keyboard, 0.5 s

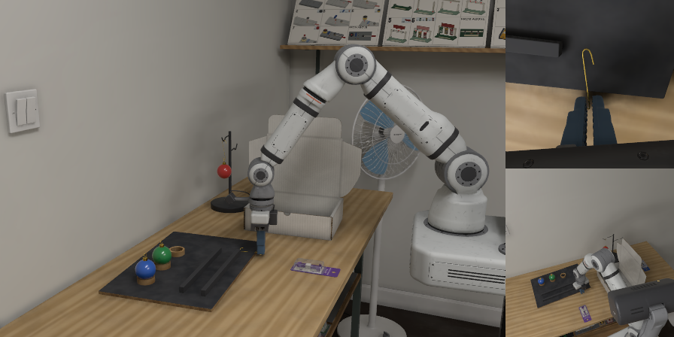R 27 593 1426, 1 100 0, 9 0 100, 6. Base. Camera 612, 0 25 97, 100 -1 0

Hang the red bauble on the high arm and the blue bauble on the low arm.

> f2 z2
